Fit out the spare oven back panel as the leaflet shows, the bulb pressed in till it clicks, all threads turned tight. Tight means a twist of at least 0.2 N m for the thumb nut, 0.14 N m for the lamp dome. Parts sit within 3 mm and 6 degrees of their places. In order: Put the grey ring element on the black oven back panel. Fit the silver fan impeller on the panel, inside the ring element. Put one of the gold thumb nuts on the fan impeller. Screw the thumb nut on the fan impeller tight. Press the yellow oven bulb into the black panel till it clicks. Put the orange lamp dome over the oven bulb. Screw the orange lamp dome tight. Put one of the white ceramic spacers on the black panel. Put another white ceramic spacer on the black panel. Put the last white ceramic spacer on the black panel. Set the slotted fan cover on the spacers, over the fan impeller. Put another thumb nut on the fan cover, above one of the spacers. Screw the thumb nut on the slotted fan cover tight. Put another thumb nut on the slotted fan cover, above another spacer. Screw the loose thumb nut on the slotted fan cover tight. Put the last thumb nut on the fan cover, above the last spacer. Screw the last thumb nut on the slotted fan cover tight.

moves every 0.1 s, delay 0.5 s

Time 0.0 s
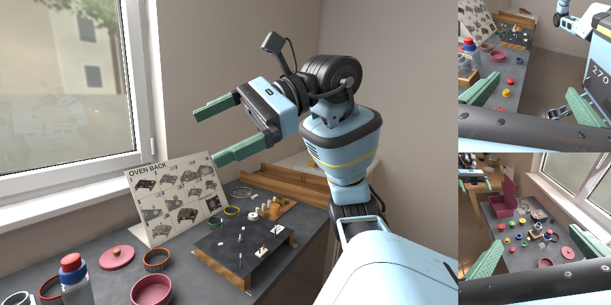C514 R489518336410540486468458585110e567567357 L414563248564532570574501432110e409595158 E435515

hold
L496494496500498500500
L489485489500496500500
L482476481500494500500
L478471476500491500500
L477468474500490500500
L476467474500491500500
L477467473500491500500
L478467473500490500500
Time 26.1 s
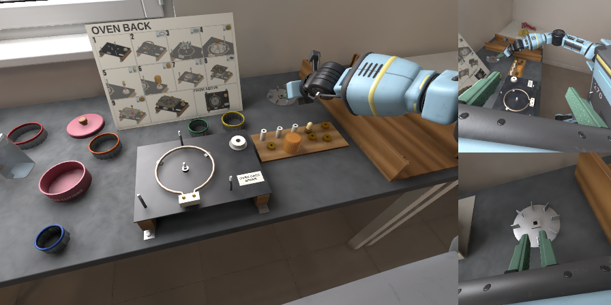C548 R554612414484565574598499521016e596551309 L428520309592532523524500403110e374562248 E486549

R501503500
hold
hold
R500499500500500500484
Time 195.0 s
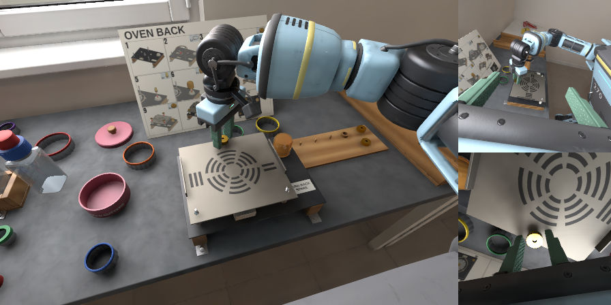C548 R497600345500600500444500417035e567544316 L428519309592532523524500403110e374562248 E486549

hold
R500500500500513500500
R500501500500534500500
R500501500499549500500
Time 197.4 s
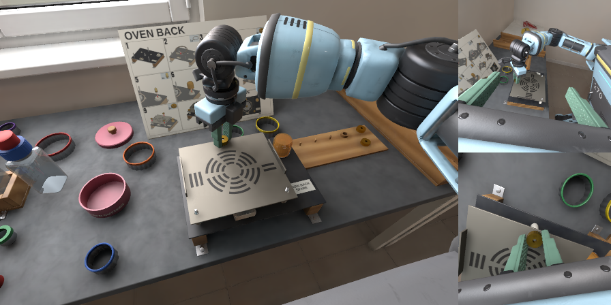C548 R496600345500600501574500568025e567544316 L428520309592532523524500403110e374562248 E486549

R500501499499554500500
R500501499499554500500
R500501500500554500500e502497499
R500501500500553500500
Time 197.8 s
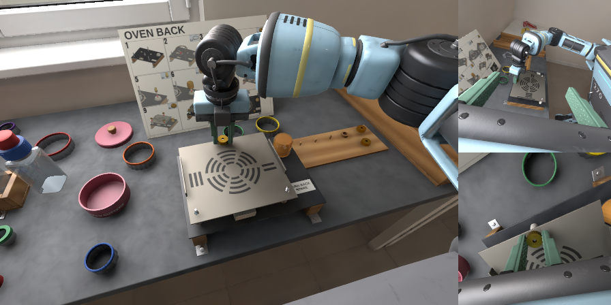C548 R496600345500600501600500493025e567543316 L428519309592532523524500403110e374562248 E486549

R500501500500553501500
R500501500500542501500
R500501500500520500500
R500501500500505500500
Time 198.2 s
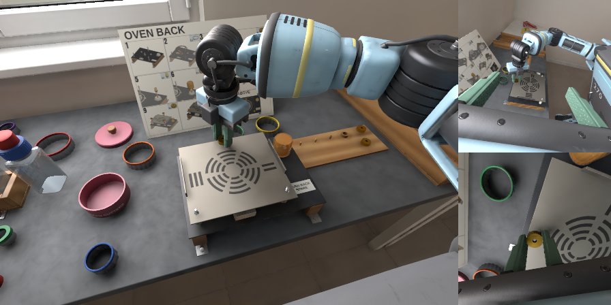C548 R497600345500600501563500422025e567543316 L428520309592532523524500403110e374562248 E486549

hold
hold
R500501500500500500510
hold
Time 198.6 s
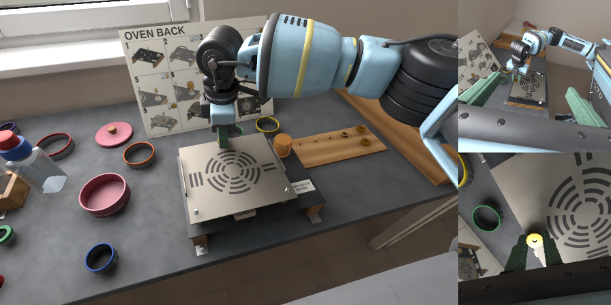C548 R497600345500600500501500400025e567543316 L428520309592532523524500403110e374562248 E486549

hold
R500499500500499500500
R500499500500487500500
R500499500500466500500
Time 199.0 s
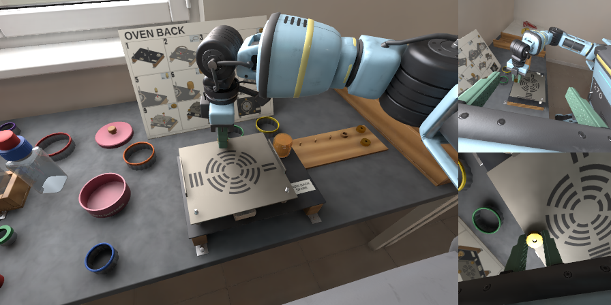C548 R497600345500600500499500400025e567543316 L428520309592532523524500403110e374562248 E486549

R500500500500451500500
R500500500500447500500
R500500500500447500500
R500500500500447500500e500498500
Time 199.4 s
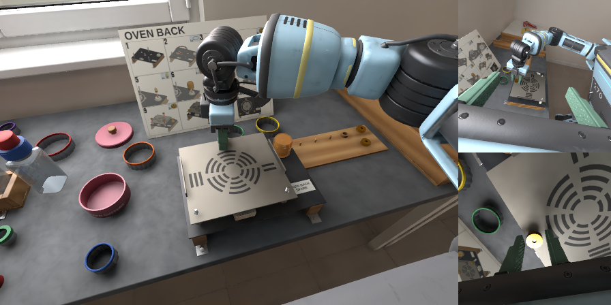C548 R497600345500600500502500400035e567543316 L428520309592532523524500403110e374562248 E486549

R500500500500446500500
R500500500500446500500
R500500500500447501500
R500500500500446501500
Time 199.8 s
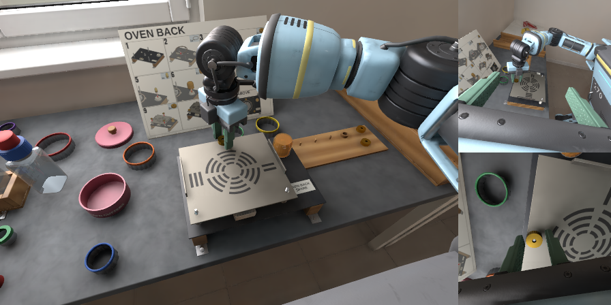C548 R497600345500600500567500426035e567543316 L428520309592532523524500403110e374562248 E486549

R500500500501446500500
R500500500501446500500
R500500500500447500500e499498500
R500500501500446500500
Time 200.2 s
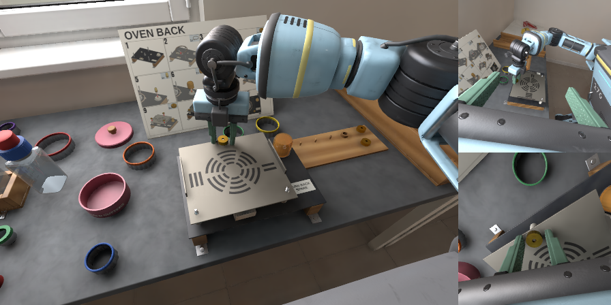C548 R497600345500600500600500498035e567543316 L428520309592532523524500403110e374562248 E486549

R500500501500446500500
R500501500500446500500
R500500500500447500500
R500500500500447500500
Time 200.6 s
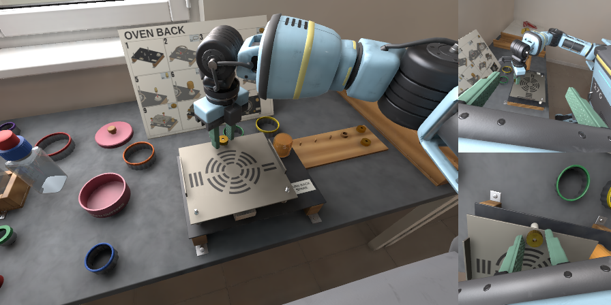C548 R497600345500600500570500572035e568544316 L428520309592532523524500403110e374562248 E486549

R500500500500446500500
R500500500500446500500
R500500500500447501500e501498500
R500500500500447501500
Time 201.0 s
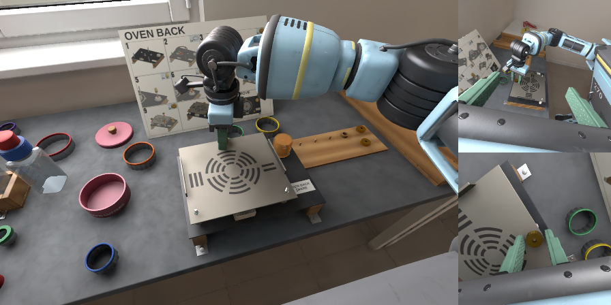C548 R497601345500600500496500600035e567544316 L428520309592532523524500403110e374563248 E486549

R500500500500446500500
R500500500500446500500
R500500500501446500500
R500500500501447500500
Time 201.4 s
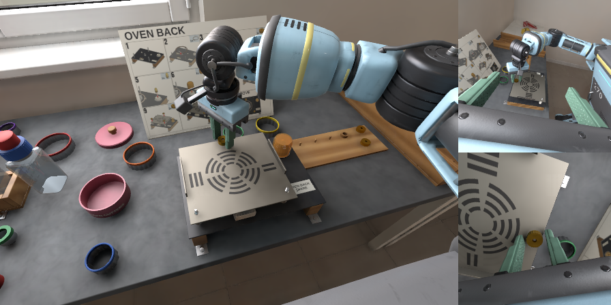C548 R497601345500600500425500566035e567545316 L428520309592532523524500403110e374563248 E486549

R500500500500446500500
R500500500500446500500
R500500500500459500500
R500500500500480500500
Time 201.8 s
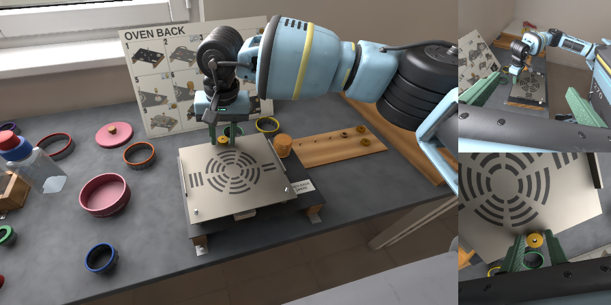C548 R497600345499600500400499490035e567545316 L428520309592532523524500403110e374563248 E486549

hold
hold
R500500500500500500465
hold
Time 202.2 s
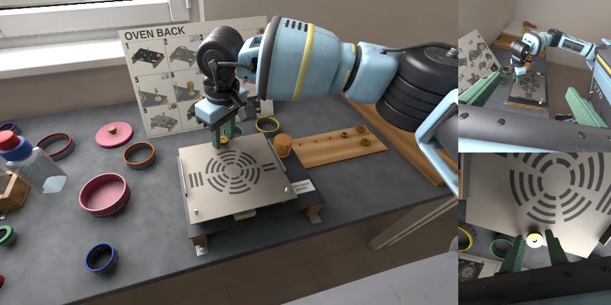C548 R497601345499600500431500428035e567545316 L428520309592532523524500403110e374563248 E486549

hold
hold
R500500500500513500500
R500500500500534500500e501496500
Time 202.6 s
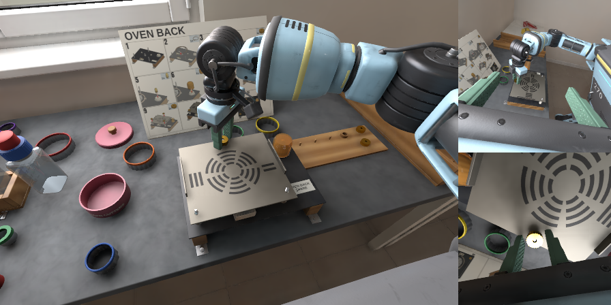C548 R497601345499600500445500416032e567546316 L428520309592532523524500403110e374563248 E486549

R500500500500548500500
R500500500500553500500
R500500500500554500500
R500500500499554500500
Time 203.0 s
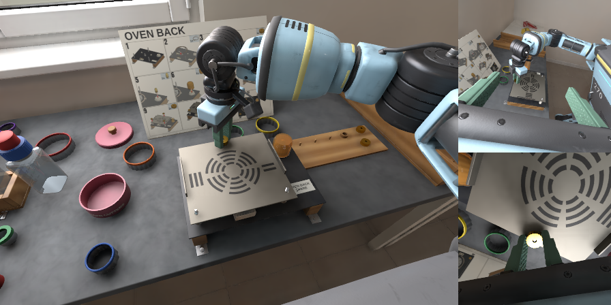C548 R497601345499600500443500418024e567546316 L428520309592532523524500403110e374563248 E486549

R500500500499554500500
R500500500499553500500
R500500500500553500500e500497500
R500500500500554500500
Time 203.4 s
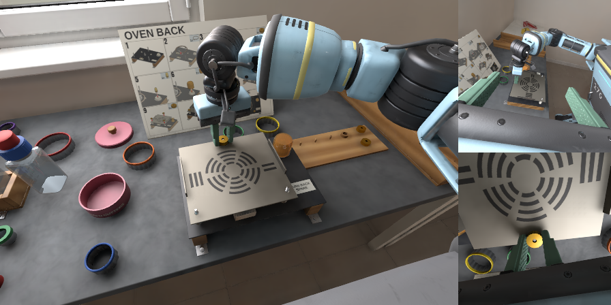C548 R497600345499600501403500476024e568544316 L428520309592532523524500403110e374562248 E486549

R500500500499554500500
R500500500499554500500
R500500500499554500500
R500500500499554500500
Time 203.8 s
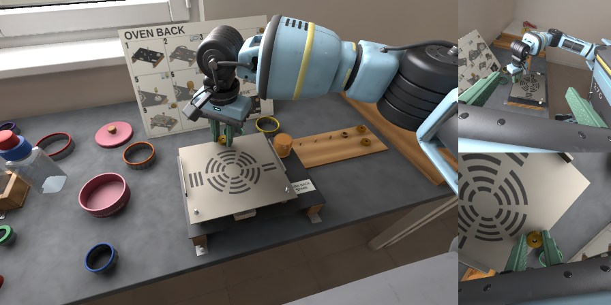C548 R496600345499600500415499553024e568545316 L428520309592532523524500403110e374562248 E486549

R500500500499553500500e499497500
R500500500499553500500
R500500500499554500500
R500500500499554500500
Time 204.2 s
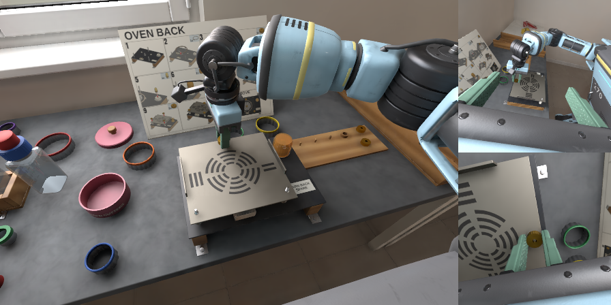C548 R496600345499600501481499598024e568544316 L428520309592532523524500403110e374562248 E486549

R500500500499554500500
R500500500499554500500
R500500500500553500500
R500500500500553500500e500495500
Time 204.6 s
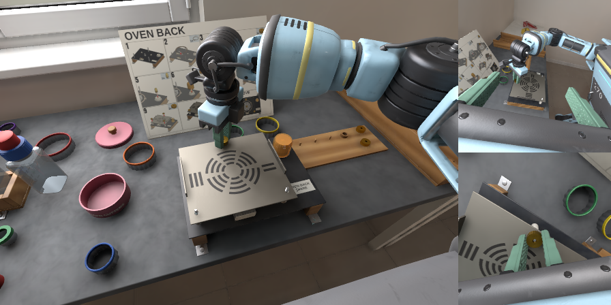C548 R496601345500600501558500581024e567544316 L428520309592532523524500403110e374563248 E486549

R500500500500554500500
R500500500500554500500
R500500500500554500500
R500500500500553500500
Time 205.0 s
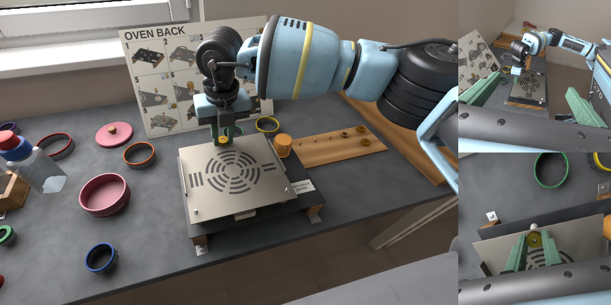C548 R496601345500600500599500513024e567544316 L428520309592532523524500403110e374563248 E486549

R500500500500554500500
R500500500500554500500
R500500500500542500500
R500500500500520500500
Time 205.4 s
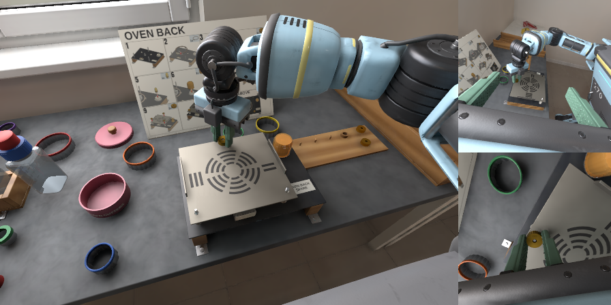C548 R496601345500600500578500437024e567543316 L428520309592532523524500403110e374562248 E486549

hold
hold
R500500500500500500511
hold
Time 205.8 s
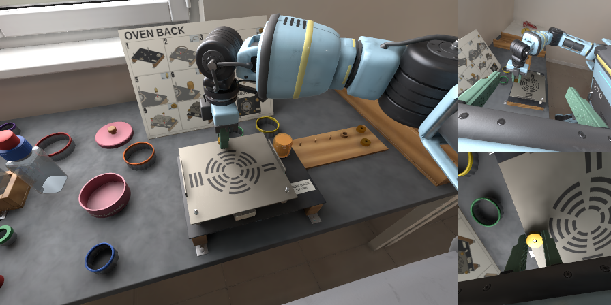C548 R496601345500600500510501400024e567543316 L428520309592532523524500403110e374562248 E486549

hold
hold
R500500500500496500500
R500500500500477500500
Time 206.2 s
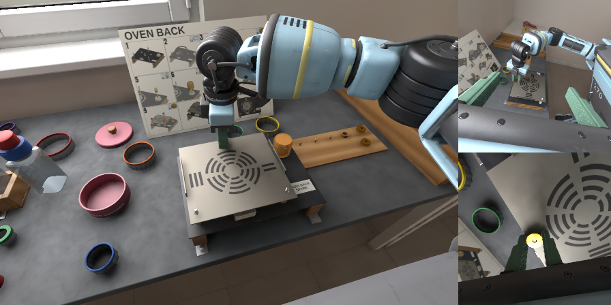C548 R496601345500600501500501400024e567543316 L428520309592532523524500403110e374562248 E486549

R500500500500457500500
R500500500500448500500
R500500500500447500500e500498500
R500500500500446500500
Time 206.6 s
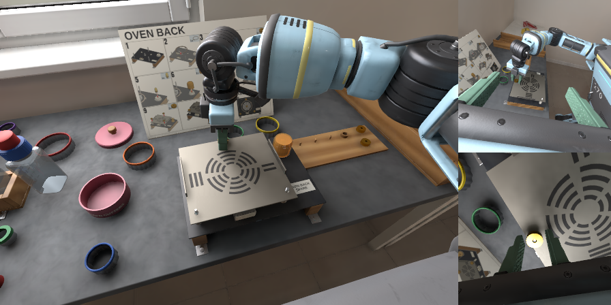C548 R496601345500600501500501400035e567543316 L428520309592532523524500403110e374562248 E486549

R500499500500446500500
R500500500500446500500
R500500500500446500500
R500500500500446500500
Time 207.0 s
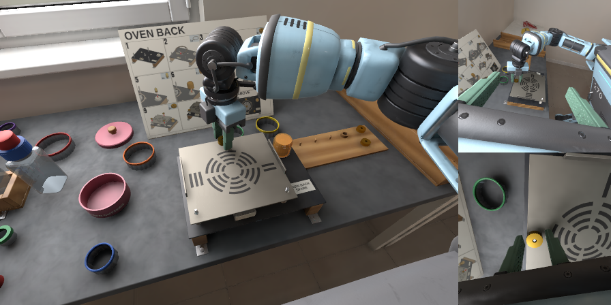C548 R496601345500600500560500420035e567544316 L428520309592532523524500403110e374562248 E486549

R500500500500447501500
R500500500500447501500
R500500500501446500500e500497500
R500500500501446500500
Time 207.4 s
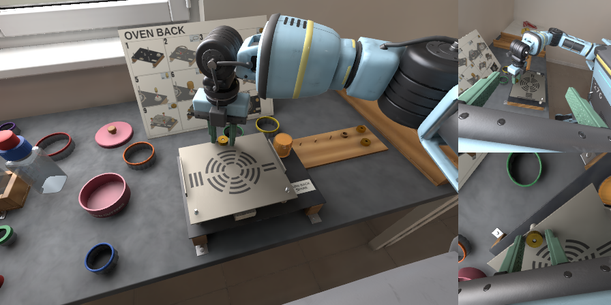C548 R497600345500600500598500478035e567543316 L428520309592532523524500403110e374562248 E486549

R500500500500446500500
R500501500500446500500
R500500500500447500500
R500500500500447500500
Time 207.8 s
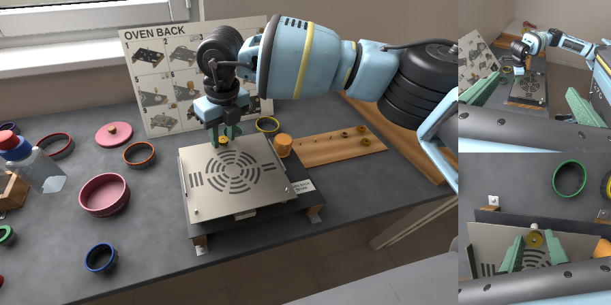C548 R497600345500600500577500564035e567544316 L428520309592532523524500403110e374562248 E486549

R500500500500446500500
R500500500500446500500
R500500500500447500500
R500500500500447500500e500497500
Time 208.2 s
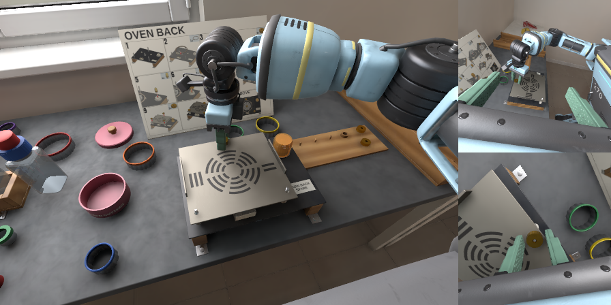C548 R496601345500600500506500600035e567544316 L428520309592532523524500403110e374562248 E486549

R500500500500446500500
R500500500500446501500
R500500500500446500500
R500500500500446500500
